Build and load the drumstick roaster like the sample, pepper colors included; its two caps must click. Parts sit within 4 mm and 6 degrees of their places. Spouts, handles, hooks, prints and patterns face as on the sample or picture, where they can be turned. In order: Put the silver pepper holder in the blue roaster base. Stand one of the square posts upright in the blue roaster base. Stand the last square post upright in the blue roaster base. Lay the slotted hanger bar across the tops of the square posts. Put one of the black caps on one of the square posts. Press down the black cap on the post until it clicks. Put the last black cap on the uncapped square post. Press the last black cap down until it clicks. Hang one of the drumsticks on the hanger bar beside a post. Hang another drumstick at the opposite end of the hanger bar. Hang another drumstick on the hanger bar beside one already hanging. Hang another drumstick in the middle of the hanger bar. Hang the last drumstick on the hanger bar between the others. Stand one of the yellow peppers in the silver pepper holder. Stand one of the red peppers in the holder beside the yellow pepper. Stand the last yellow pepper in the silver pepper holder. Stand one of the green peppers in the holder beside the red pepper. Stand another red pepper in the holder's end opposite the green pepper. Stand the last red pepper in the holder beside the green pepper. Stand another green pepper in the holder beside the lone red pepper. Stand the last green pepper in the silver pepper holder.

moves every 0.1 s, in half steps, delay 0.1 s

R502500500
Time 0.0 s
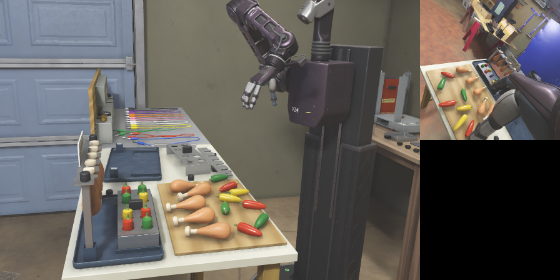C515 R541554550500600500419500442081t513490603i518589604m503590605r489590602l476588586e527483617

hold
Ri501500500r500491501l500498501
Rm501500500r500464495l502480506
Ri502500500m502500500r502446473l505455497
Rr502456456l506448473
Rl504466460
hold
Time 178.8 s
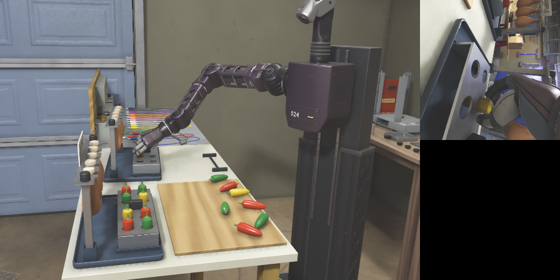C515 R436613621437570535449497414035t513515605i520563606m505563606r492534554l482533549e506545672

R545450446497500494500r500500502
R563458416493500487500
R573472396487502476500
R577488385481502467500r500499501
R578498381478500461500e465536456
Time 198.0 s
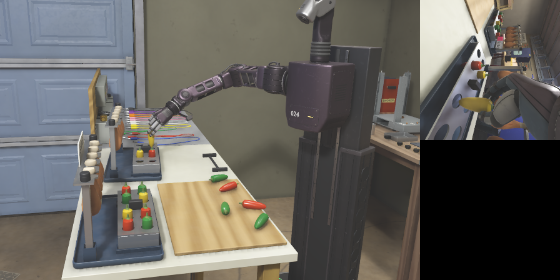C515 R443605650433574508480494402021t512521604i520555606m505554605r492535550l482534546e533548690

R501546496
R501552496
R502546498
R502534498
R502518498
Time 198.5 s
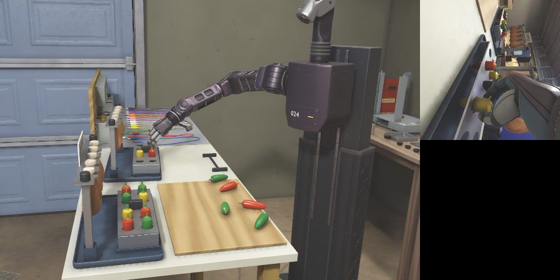C515 R443616650433574508481493402021t512521604i520555606m505554605r492535550l482534546e532556689

hold
hold
hold
Rt502505500i499496499m500499500
Rt501502500i500499500
Rt500499500i500501500m500501500
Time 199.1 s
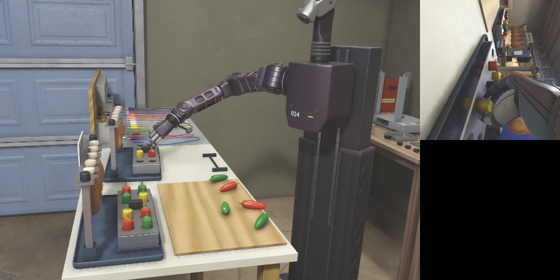C515 R443616649433574508481493402022t512520605i520555606m505555605r492535550l482534546e532557689

Rt500497500i500503500m500503500
Rt500495500i500505500m500506500
Rt501494500i500509500m500509500r500499502l500500501
Rt501497500i500506500m500506500r500498503l500499503
hold
R504494497t500501500r500499502l501499503
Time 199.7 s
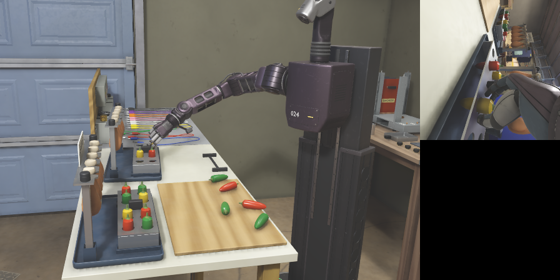C515 R443616649433574508481493402036t512515605i520563606m505563605r492534553l482533548e532557689

R507478496t500501500r500500502
R512458498
R516430497l500500501
R518410497r500500501
R511416496
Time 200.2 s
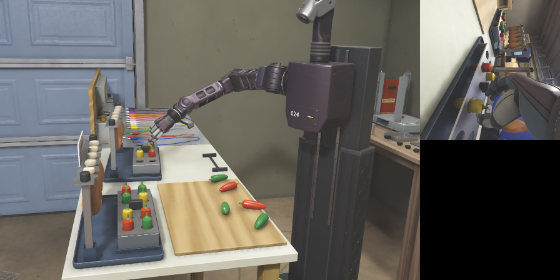C515 R446604649433574508481493402035t512516605i520563606m505563605r492533555l482533550e535548691

R505434495
R499464496
R499486496
hold
R502500498
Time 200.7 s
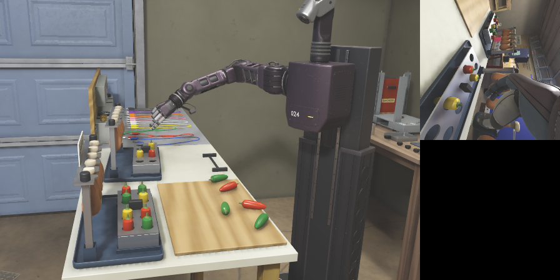C515 R446595649433574508481493402035t512516605i520563606m505563605r492533555l482533550e537543692

hold
B502502504
B507508516
B513518532
B519527548
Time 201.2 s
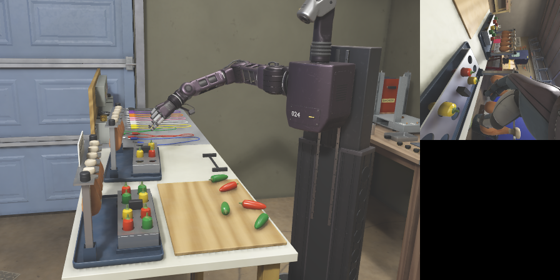C515 R444596639433574504485492401035t512516605i520563606m505563605r492533555l482533550e533543685

B524533560
B528537567
B529539570
B527538567
B523533560
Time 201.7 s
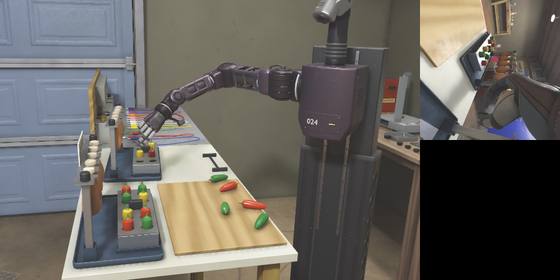C515 R445596570434574487511493401035t512516605i520563606m505563605r492533555l482533550e519543643

B519526548
B513518533
B507509516
B505504511
B511505520
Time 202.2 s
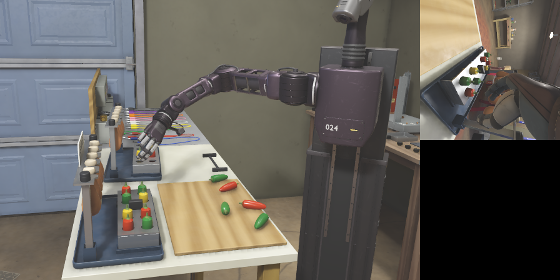C515 R449596547435574481520492402035t512516605i520563606m505563605r492533555l482533550e516543622

B521511537
B530516552
B537521564
B540523568
B540523570
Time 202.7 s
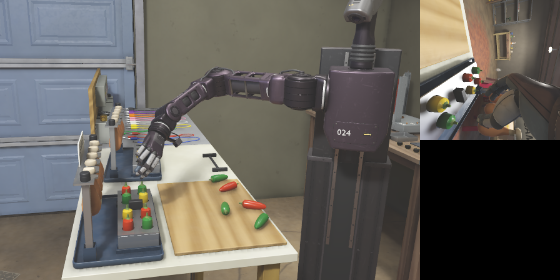C515 R458596493441574468540493409035t512516605i520563606m505563605r492533555l482533550e509543585

B537521565
B532518558
B525514544
B516509528
B507504511
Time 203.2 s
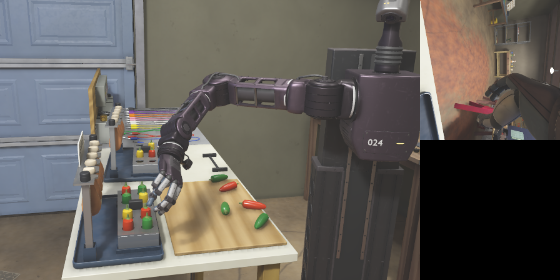C515 R473596453447574459555493416035t512516605i520563606m505563605r492533555l482533550e508543548

hold
hold
hold
hold
hold
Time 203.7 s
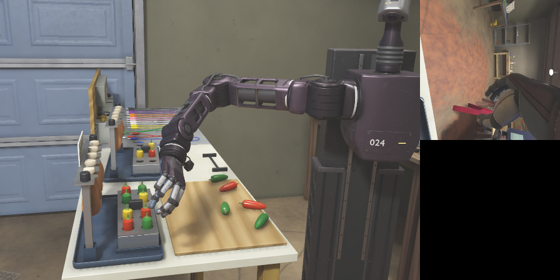C515 R474595454447574459555493417035t512516605i520563606m505563605r492533555l482533550e509543548

hold
hold
hold
R500498500500502502500
R494498501501504504500
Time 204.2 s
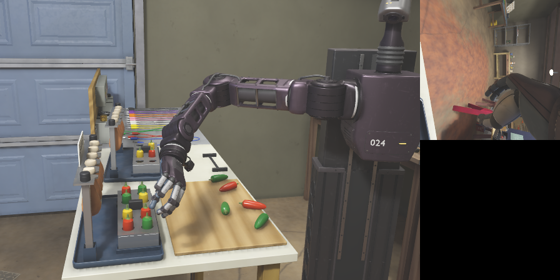C515 R473595454446574459554493416035t512516605i520563606m505563605r492533555l482533550e509543548

R486498503504506507500
R478496504502510512500
R473494505503512514500e496482493
R470490504502510518500
R471484500498508521500
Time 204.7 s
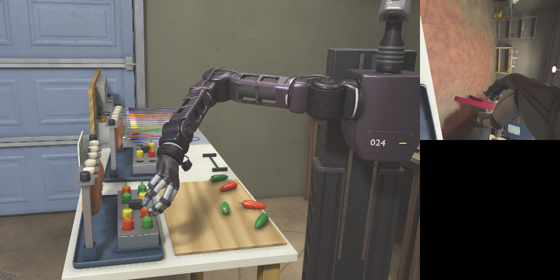C515 R466594456435568465548500412035t512516605i520563606m505563605r492533555l482533550e508538547

R476480494496504521500
R489478486494498520500e497458476
R504478477491490518500e496452468
R524486469490480512500e493460463
R546496464493468504500e492466461
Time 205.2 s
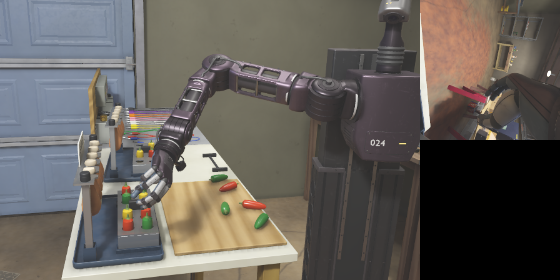C515 R465589452429556458552502415035t512516605i520563606m505563605r492533555l482533550e507528541

R569512468499458494500e493462454
R591530478507450484500e492466447
R611550496519444474500e493470444
R620566521532442465500e493478442
R622576551547444460500e493484442
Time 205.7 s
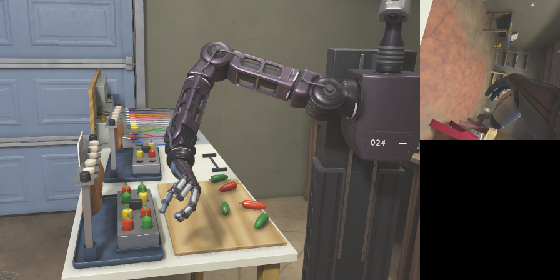C515 R492600449467573441585496448035t512516605i520563606m505563605r492533555l482533550e505520529

R618580583561446457500e493490442
R605576610572450459500e493498444
R589568631581456464500e494504446
R569554643586460473500e495508452
R547536648588466481500e495512456
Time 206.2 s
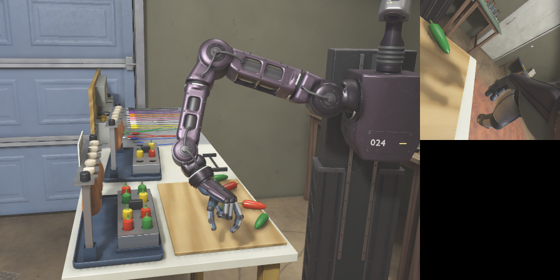C515 R515618481508600495598491480035t512516605i520563606m505563605r492533555l482533550e504519516

R526520644586470489500e496514460
R510506633580474494500e495516466
R500498614571476500500e497516472
R492492595560480505500e497514476
R490488575548484507500e498512480
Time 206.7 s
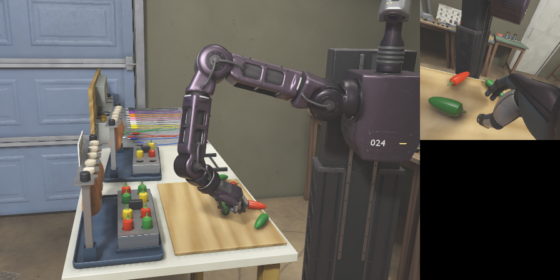C515 R517618510506586551600496495035t512516605i520563606m505563605r492533555l482533550e503522508

R490488553538488507500e498510488
R492492534525490505500
R495496517
R499498506504498501500
R502498500
